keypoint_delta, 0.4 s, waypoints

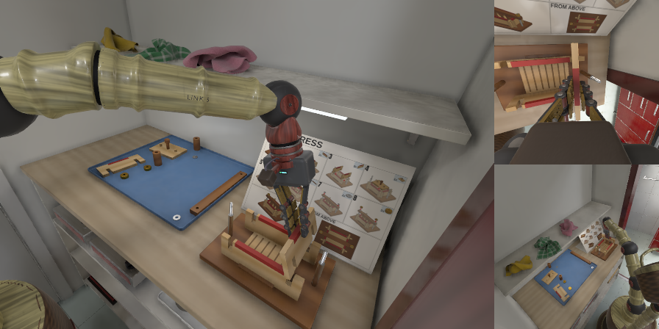R 141 388 373, 27 95 -18, 79 -33 -52, 11. Base. Camera 554, 3 52 85, 100 -6 0

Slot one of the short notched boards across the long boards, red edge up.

R547489464447504537432523547 B500500500
